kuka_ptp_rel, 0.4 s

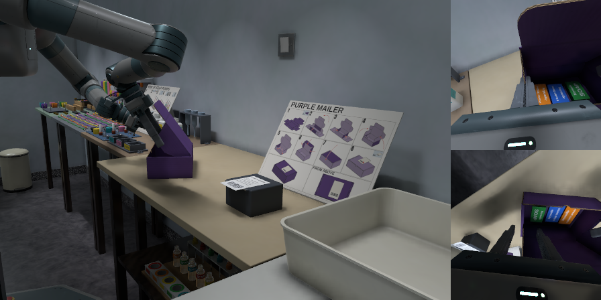R joints 74 15 -108 123 -139 98 131, 502 -36 132, 48 -12 -87, 30 95 3, 60. L joints 35 48 -86 125 -26 -65 89, 561 168 109, 87 -20 -45, -21 -98 3, 2. Torso joints 820. Base. Camera 312 -1297 386, 31 92 -22, 95 -32 0

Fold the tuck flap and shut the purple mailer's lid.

R: PTP_REL {A1 1.37, A2 -0.80, A3 0.88, A4 2.71, A5 2.17, A6 2.23, A7 1.43}
L: PTP_REL {A1 -0.06, A2 -0.01, A3 -0.01, A4 -0.10, A5 -0.09, A6 0.08, A7 0.07}
L: GRIP(0.0)
